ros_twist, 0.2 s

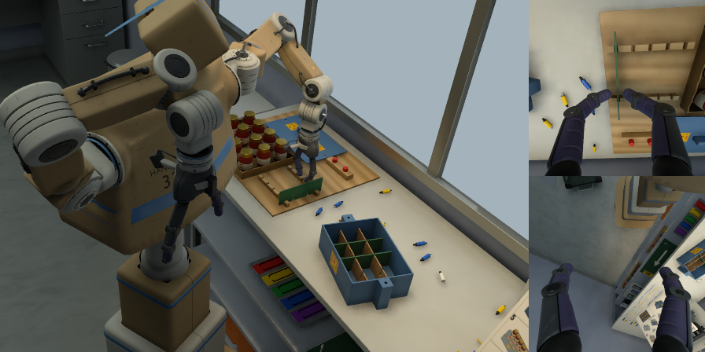R 266 -221 510, 0 0 -100, 0 100 0, 126, tips 0 -74 146, 0 74 147. L 112 553 105, 0 0 -100, -90 44 0, 16, tips 0 17 146, 0 -15 147. Base. Camera 741 -852 1222, -39 71 -59, 85 53 7

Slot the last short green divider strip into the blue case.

right_twist: {linear: {x: 0.003, y: 0.001, z: -0.001}, angular: {x: 0.00, y: 0.00, z: 0.00}}
right_gripper: {position: 0.126}
right_thumb: {thumb_x: 0.000, thumb_y: 0.000, thumb_z: 0.000}
right_index: {index_x: 0.000, index_y: 0.000, index_z: 0.000}
left_twist: {linear: {x: 0.000, y: 0.003, z: -0.002}, angular: {x: 0.00, y: 0.00, z: 0.00}}
left_gripper: {position: 0.016}
left_thumb: {thumb_x: 0.000, thumb_y: 0.000, thumb_z: 0.000}
left_index: {index_x: 0.000, index_y: 0.000, index_z: 0.000}
cmd_vel: {linear: {x: 0.000, y: 0.000}, angular: {z: 0.00}}
